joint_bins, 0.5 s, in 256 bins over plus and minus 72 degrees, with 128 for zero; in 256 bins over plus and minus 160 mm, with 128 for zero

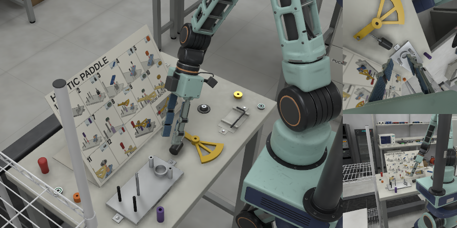R joints 33 25 21 132 32 38 -100, 363 50 101, -3 48 -87, -86 44 27, 46. Torso joints 377. Base. Camera -88 796 1008, 38 -62 -69, -86 -52 0

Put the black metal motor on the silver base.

154 150 137 117 123 140 70 84 128 128 128 128
